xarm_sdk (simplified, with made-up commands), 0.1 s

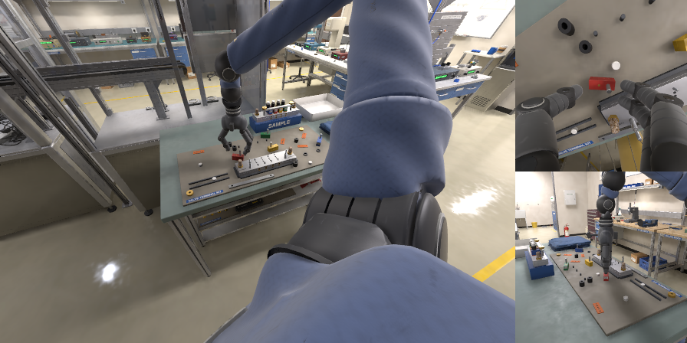R 638 -507 79, 0 1 -100, -84 -55 0, 63, tips 0 -44 176, 15 42 178, -15 42 178. Base. Head -48 44. Camera 110 -69 586, 48 -53 -70, -74 -67 0
arm.set_servo_cartesian([638.0, -507.3, 78.6, -179.7, 0.2, -56.6])
arm.set_gripper_position(353)
arm.move_thumb(0.0, -43.7, 176.4)
arm.move_index(15.2, 42.1, 177.8)
arm.move_middle(-15.2, 42.2, 178.0)
base.move(0.0, 0.0, 0.0)
head.move(-48.1, 43.9)

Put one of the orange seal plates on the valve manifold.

arm.set_servo_cartesian([638.2, -507.6, 89.8, -180.0, 0.3, -56.6])
arm.set_gripper_position(354)
arm.move_thumb(0.0, -43.6, 176.5)
arm.move_index(15.2, 42.9, 177.9)
arm.move_middle(-15.2, 42.9, 178.1)
head.move(-48.0, 43.9)
